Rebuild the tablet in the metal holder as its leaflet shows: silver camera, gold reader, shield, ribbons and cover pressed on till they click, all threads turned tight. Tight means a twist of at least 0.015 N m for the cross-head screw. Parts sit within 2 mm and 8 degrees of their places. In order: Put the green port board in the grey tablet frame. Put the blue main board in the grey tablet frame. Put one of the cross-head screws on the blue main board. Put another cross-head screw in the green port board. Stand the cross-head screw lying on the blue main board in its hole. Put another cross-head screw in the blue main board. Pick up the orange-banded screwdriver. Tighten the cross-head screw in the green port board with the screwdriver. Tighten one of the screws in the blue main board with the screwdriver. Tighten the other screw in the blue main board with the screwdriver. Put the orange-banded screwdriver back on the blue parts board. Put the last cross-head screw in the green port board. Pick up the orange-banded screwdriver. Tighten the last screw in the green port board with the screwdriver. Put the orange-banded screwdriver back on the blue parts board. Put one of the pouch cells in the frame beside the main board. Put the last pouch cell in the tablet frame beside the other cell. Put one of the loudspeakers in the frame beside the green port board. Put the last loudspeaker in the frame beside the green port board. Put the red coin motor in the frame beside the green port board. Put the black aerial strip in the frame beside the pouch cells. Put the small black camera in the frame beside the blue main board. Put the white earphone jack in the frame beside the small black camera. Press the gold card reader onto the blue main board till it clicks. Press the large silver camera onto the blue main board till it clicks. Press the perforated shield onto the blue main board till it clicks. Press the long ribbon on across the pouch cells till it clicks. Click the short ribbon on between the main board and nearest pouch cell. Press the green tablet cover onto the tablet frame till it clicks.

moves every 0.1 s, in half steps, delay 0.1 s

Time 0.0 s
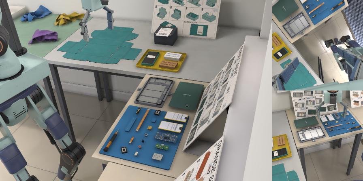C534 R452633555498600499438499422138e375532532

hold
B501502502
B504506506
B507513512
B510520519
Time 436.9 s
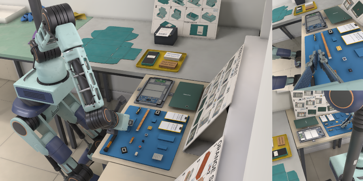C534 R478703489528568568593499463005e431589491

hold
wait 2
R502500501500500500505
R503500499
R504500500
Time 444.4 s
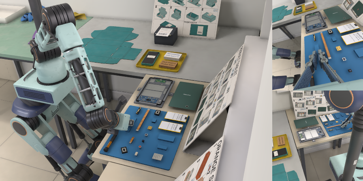C534 R479704489528568568593499463009e431589491

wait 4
R500500500500500500503
R500500500500500500503
R500500500500500500496
hold
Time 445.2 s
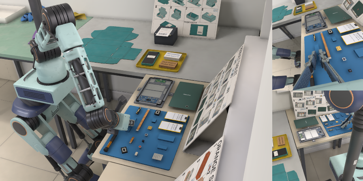C534 R479704489528568568593499463011e431589491

hold
hold
R500500500500500500504
hold
hold
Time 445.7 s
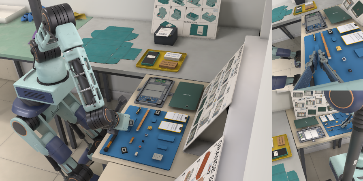C534 R479704489528568568593499463009e431589491

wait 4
R500500500500500500503
R500500500500500500503
R500500500500500500496
hold
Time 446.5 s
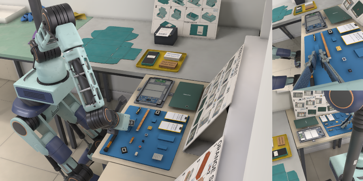C534 R479704489528568568593499463012e431589491

hold
hold
hold
R500500500500500500505
hold
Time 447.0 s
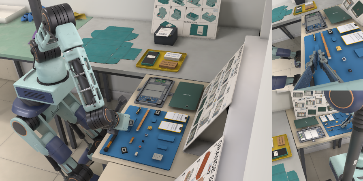C534 R479704489528568568593499463005e431589491

hold
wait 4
R500500500500500500503
R500500500500500500503
R500500500500500500503
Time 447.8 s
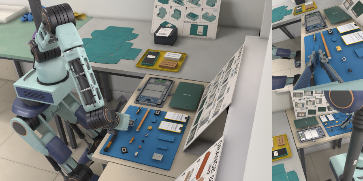C534 R479704489528568568593499463011e431589491

R500500500500500500495
hold
hold
hold
